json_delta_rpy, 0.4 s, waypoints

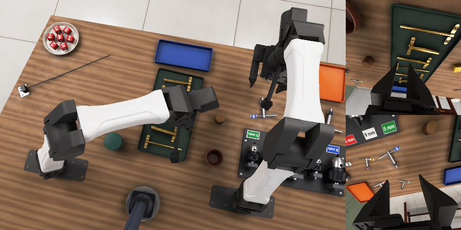R 398 -294 118, 0 1 -100, 4 100 1, 75. L 253 -68 61, 21 -6 -98, 11 99 -3, 28. Camera 92 -77 943, 21 4 -98, 19 -98 0

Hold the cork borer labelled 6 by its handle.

{"left": {"position": {"x": 0.3, "y": -0.5, "z": -2.8}, "rotation": {"roll": -0.1, "pitch": -0.1, "yaw": 0.1}}}
